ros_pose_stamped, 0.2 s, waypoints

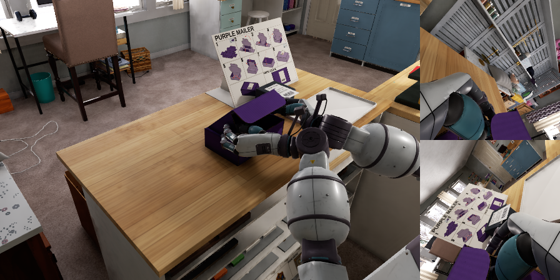R 685 -173 112, 93 32 -17, 29 -94 -16, 23, tips 21 38 153, 30 81 154, 6 82 154. L 678 34 115, 96 -24 -15, -22 -96 16, 0, tips 21 -48 153, 30 -66 154, 5 -69 155. Base. Camera 105 647 652, 61 -56 -57, -68 -74 0
right_pose: {position: {x: 0.6846, y: -0.1726, z: 0.1121}, orientation: {x: -0.761, y: -0.064, z: -0.626, w: 0.157}}
right_gripper: {position: 0.0228}
right_thumb: {thumb_x: 0.0214, thumb_y: 0.0380, thumb_z: 0.1533}
right_index: {index_x: 0.0301, index_y: 0.0807, index_z: 0.1543}
right_middle: {middle_x: 0.0059, middle_y: 0.0817, middle_z: 0.1537}
left_pose: {position: {x: 0.6782, y: 0.0337, z: 0.1146}, orientation: {x: 0.758, y: -0.034, z: 0.638, w: 0.131}}
left_gripper: {position: 0.0000}
left_thumb: {thumb_x: 0.0211, thumb_y: -0.0478, thumb_z: 0.1530}
left_index: {index_x: 0.0295, index_y: -0.0659, index_z: 0.1538}
left_middle: {middle_x: 0.0054, middle_y: -0.0690, middle_z: 0.1548}
base: {forward: 0.0000, left: 0.0000, turn_left: 0.000}

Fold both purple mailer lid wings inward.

right_pose: {position: {x: 0.6742, y: -0.1766, z: 0.1121}, orientation: {x: -0.764, y: -0.063, z: -0.622, w: 0.156}}
right_gripper: {position: 0.0212}
right_thumb: {thumb_x: 0.0211, thumb_y: 0.0380, thumb_z: 0.1534}
right_index: {index_x: 0.0301, index_y: 0.0795, index_z: 0.1544}
right_middle: {middle_x: 0.0059, middle_y: 0.0791, middle_z: 0.1546}
left_pose: {position: {x: 0.6794, y: 0.0324, z: 0.1123}, orientation: {x: 0.763, y: -0.035, z: 0.632, w: 0.133}}
left_thumb: {thumb_x: 0.0227, thumb_y: -0.0645, thumb_z: 0.1471}
left_index: {index_x: 0.0292, index_y: -0.0576, index_z: 0.1507}
left_middle: {middle_x: 0.0057, middle_y: -0.0620, middle_z: 0.1521}
base: {forward: -0.0001, left: -0.0004, turn_left: 0.000}
